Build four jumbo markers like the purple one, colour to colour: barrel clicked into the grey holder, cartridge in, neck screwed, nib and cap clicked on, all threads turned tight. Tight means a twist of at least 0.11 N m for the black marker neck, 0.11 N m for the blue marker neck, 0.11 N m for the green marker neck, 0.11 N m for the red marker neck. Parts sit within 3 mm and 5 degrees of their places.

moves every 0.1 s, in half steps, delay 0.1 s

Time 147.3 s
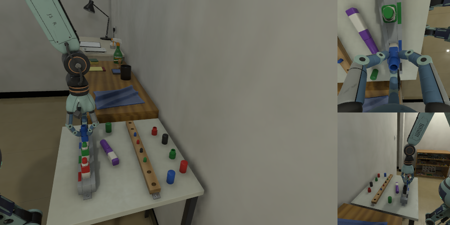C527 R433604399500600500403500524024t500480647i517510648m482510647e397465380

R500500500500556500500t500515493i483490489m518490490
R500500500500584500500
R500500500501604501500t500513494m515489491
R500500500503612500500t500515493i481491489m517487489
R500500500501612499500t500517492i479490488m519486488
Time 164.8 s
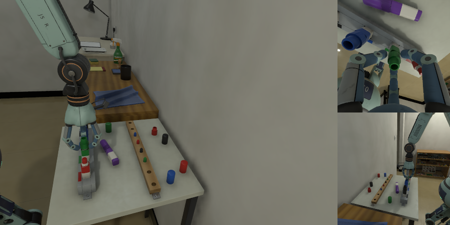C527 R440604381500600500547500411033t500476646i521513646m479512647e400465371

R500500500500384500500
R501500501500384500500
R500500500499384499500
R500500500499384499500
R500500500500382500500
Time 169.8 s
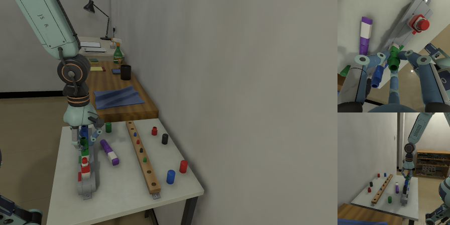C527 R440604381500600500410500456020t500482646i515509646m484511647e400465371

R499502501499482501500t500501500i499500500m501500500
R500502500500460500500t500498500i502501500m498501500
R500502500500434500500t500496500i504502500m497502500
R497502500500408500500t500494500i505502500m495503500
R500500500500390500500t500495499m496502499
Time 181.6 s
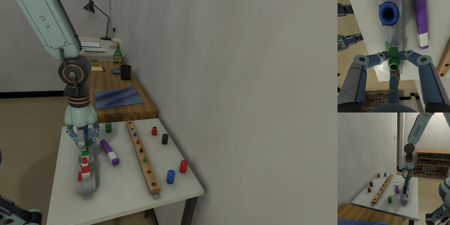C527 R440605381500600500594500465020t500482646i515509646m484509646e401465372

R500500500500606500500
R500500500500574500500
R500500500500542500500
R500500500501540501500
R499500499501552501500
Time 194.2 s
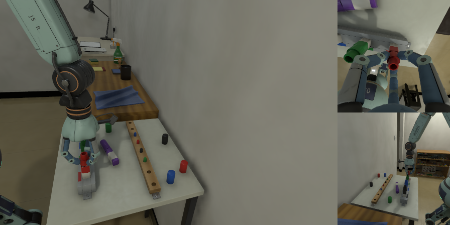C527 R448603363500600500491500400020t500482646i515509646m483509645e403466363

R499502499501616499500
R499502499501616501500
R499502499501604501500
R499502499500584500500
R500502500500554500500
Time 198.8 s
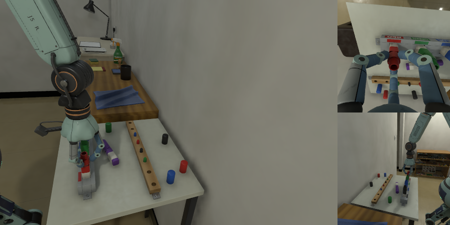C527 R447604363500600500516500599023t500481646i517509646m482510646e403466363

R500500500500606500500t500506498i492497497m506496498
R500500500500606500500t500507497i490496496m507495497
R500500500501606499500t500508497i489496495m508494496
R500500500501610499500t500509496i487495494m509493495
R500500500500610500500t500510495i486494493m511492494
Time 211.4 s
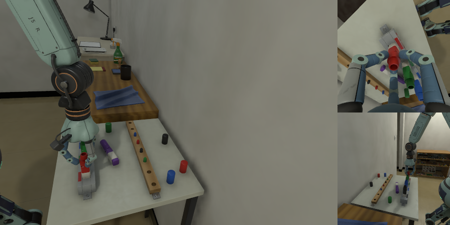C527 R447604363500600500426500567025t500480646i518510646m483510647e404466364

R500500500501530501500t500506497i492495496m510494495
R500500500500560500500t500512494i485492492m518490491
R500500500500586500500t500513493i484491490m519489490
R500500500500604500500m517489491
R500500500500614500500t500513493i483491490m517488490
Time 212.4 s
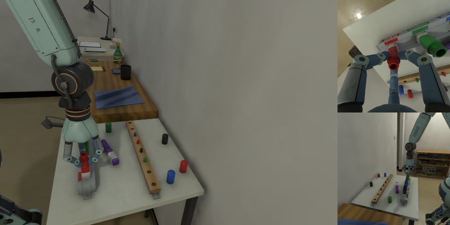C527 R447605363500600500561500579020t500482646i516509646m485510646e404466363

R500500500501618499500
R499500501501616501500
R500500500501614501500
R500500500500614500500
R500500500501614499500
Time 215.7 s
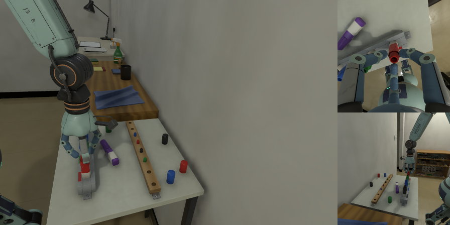C527 R447598363500600501447501415030t500476646i521509646m482512646e398463363

R556460560499478501500
R572498572499476501500
R574534573500476500500i500501500
R571554573500476500500
R568564571501476499500
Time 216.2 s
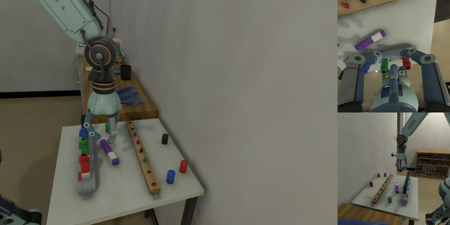C527 R462592378500600500465500406034t500475646i522512646m479513646e403466369

R567568569501476499500
R566566566501476499500
R561560561501480499500t500499500
R549550550501484499500
R533536535501488499500
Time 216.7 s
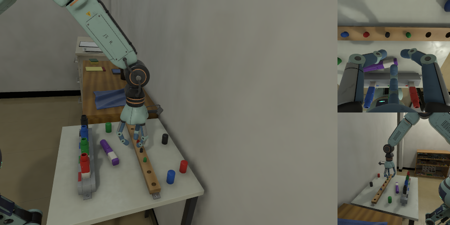C527 R481608396499600499487499401034t500475646i522512646m479513646e422485379

R522524521501492499500
R510512510501496499500
hold
hold
R500500500
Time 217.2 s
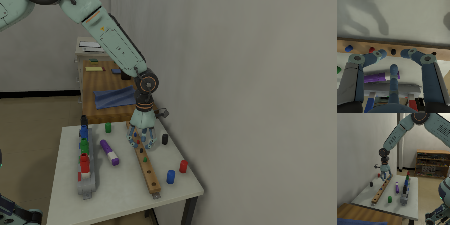C527 R486614402499600500494500400034t500474646i522512646m479513646e426491383

R500502500
R500516500
R500530500
R500532500
R500526500
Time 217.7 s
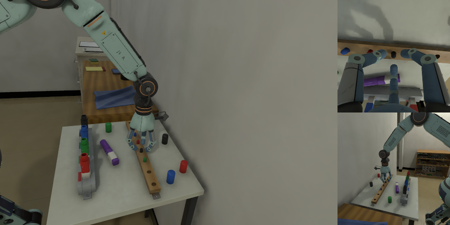C527 R486618402500600500494500400034t500474646i522512646m479513646e428493383

R500514500
hold
hold
Rt500504500i496498500m503498500
hold
Rt500504500i496498500m503497500
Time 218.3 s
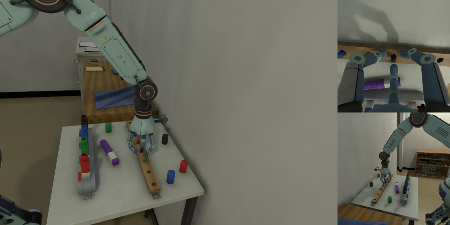C527 R486621402500600500494500400031t500476646i520512646m480512646e429495383

Rt500504500i496498500m504498500
Rt500504500i496498500m504498500
Rt500504500i496498500m504498500
Rt500504500i496498500m504498500
Rt500504500i496498500m504498500
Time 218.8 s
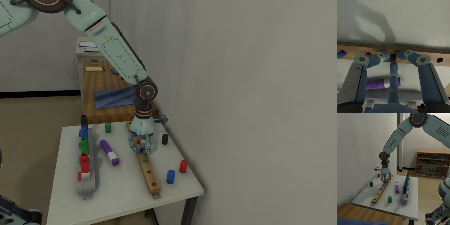C527 R486621402500600500494500400019t500482646i515509647m485509646e429495383

Rt500504500i496497500m504497500
Rt500504500i496497500m504497500
Rt500504500i496497500m504497500
Rt500499500i499500499m501500499
Rt500504498i493496496m506496496
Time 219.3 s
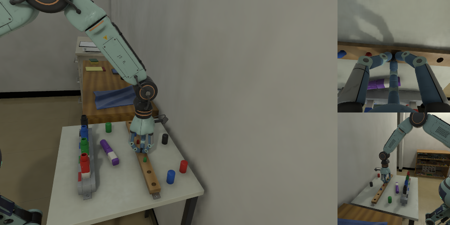C527 R486621402500600500494500400009t500487647i511506647m489506647e429495383

Rt500509495i487493492m512493492
Rt500513493i484491490m516491490
R500498500
R500494500t500511494
R500484500
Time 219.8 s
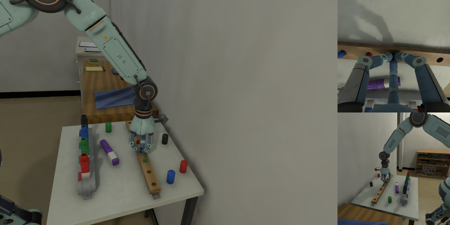C527 R486621402500600500494500400006t500488645i509505646m490505646e429495383

R496472502i486491491
R482454505
R463440509
R437436517
R414440523
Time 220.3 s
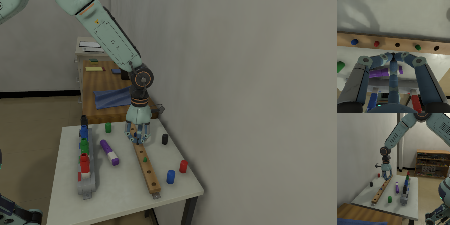C527 R480609404500600500494500400006t500488645i509505646m490505646e423487383

R403448526
R400454526
R397456526
R399460528
R395462529
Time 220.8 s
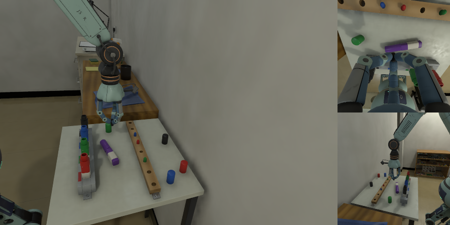C527 R453595411501600500494500400006t500488645i509505646m490505646e403470382

R396466528
R406476526
R421490521
R447504515
R471512511501498501500
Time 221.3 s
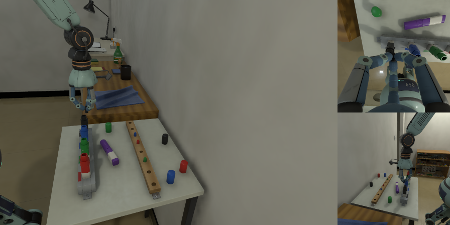C527 R428589417501600500494500400006t500488645i509505646m490505646e386460380

R490510504
R497504500
hold
hold
R503504500i486490491m515493492
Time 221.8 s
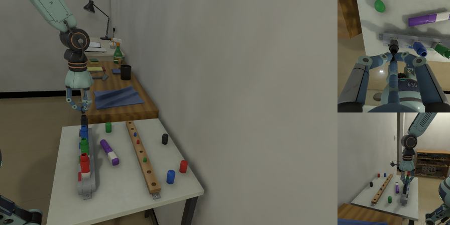C527 R426591418500600500494500400006t500488645i509505646m490505646e386460381

R503510500500500497500
R501512499
R500512500
R500512500
R500510500
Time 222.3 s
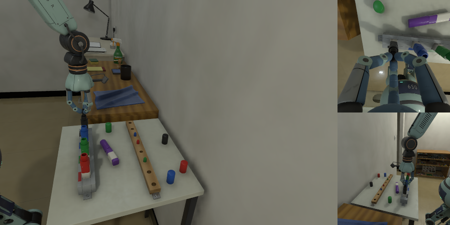C527 R426593418501600500494500400006t500488645i509505646m491505646e387461382

R500506500
hold
hold
R500506500t500513493i483489488m517491489
R500514500501500499500t500515492i482488487m519490487
R500518500i481488487
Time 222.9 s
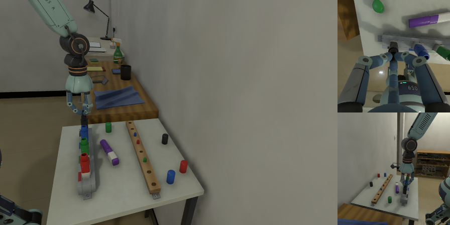C527 R426595418501600500494500400006t500488645i509505646m491505646e388462383

R500518500
Ri481488487
Ri480489486m519489487
R500504500
R500496500
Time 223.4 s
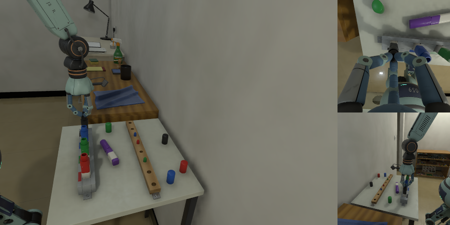C527 R426597418502600501494501400005t500488645i509505645m491505645e389462384

R500496500
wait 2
Rt500508496i490494494m510494494
Rt500501500i499500500m501500500
R500496500t500498500i502501500m498501500
R500492500t500496500i503502500m497502500
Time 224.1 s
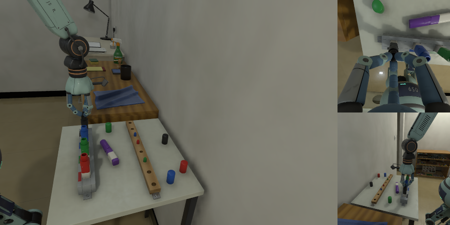C527 R426596418502600501494501400008t500487646i510506646m489506646e389462383

R500480500t500493499i506504499m494503499
R503468500t500494500i507504500m494504500
R523454502500498500500i505503501
R548450510500494500500t500499501m498502501
R578482517499492501500
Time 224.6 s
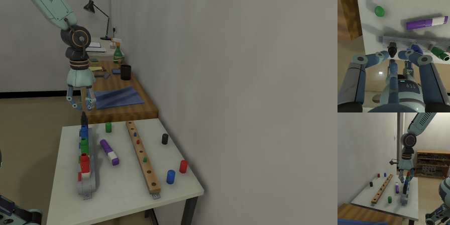C527 R429587418502600501496501400023t500480646i517510646m483510646e385460380

R602522520499490501500
R611550523499490501500
R607560522500492500500
R604566522500492500500
R599570520499490499500
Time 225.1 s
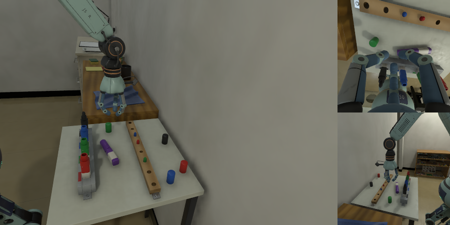C527 R457596424500600500504500400024t500480647i517510647m483510646e403471388

R585570518500490497500
R570566514501492499500
R544552509
R523538505500498497500
R509520503500498497500
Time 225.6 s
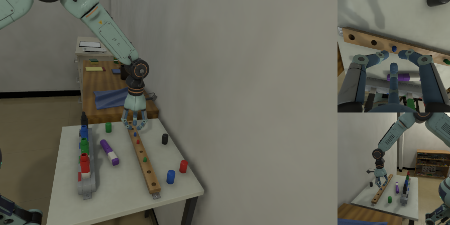C527 R475612428499600500511500401024t500480647i517510647m483510646e420490395

hold
hold
R499516499
R499532499
R500534500
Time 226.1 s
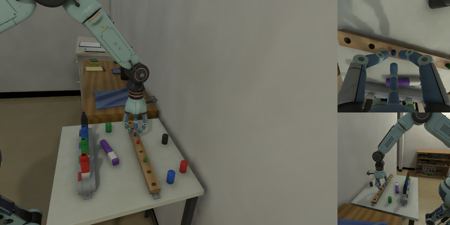C527 R476616428500600500511500401024t500480647i517510647m483510646e422493396

R500526500
R500512500
R500504500
hold
hold
Rt500505500i495497500m504497500
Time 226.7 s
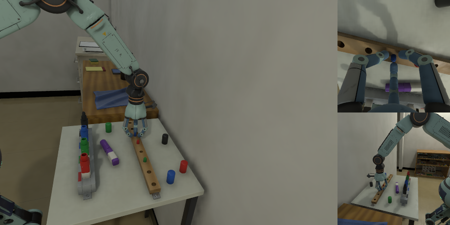C527 R476621428500600500511500401024t500480647i517510647m483510646e423496397

hold
Rt500505500i495497500m504497500
Rt500505500i495497500m504498500
Rt500505500i495497500m504498500
Rt500505500i495497500m504498500
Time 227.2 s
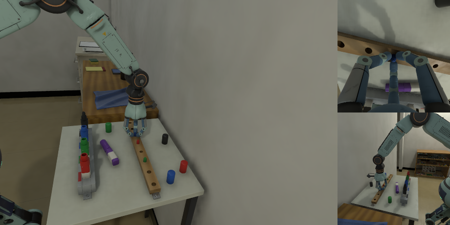C527 R476621428500600500511500401011t500487647i511506647m488507647e423496397

Rt500501500i498499499m501500500
Rt500505497i492496495m507496496
Rt500510494i486492491m513492492
Rt500513492i483490488m517490489
Rt500512493i484490489
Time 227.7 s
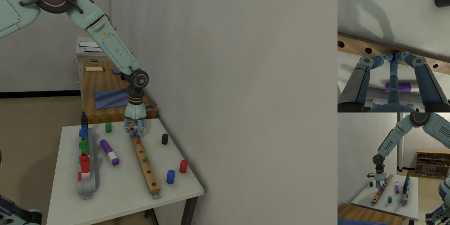C527 R476621428500600500511500401006t500489646i509505647m489506646e423496397

R499496501
R499492501t500511494
R500482500
R497470497
R481454488
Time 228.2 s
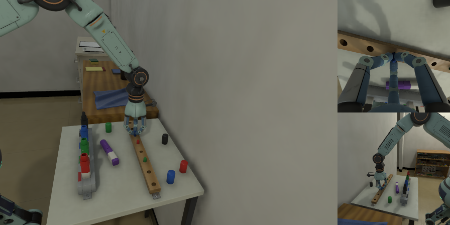C527 R476618428500600500511500401006t500489646i509505646m490506646e423495397

R461442474
R438436457
R422438448
R415438444
R414442442
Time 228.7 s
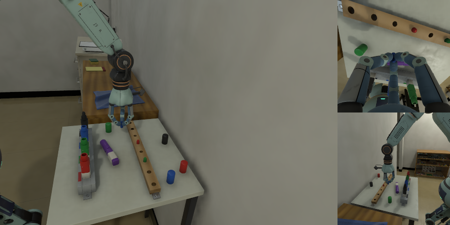C527 R461602418501600500511500401006t500489646i509505646m490506646e411478389

R411444440
R412448441
R418460447
R431476453
R454498467
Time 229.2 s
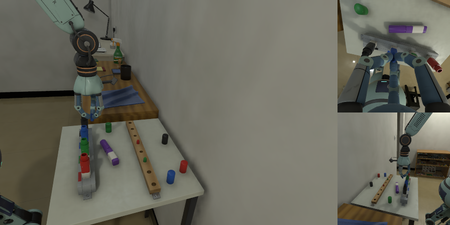C527 R437589403501600501511500401006t500489646i509505646m490506646e390461376

R478516485
R493514496
hold
hold
R501506501497500503500
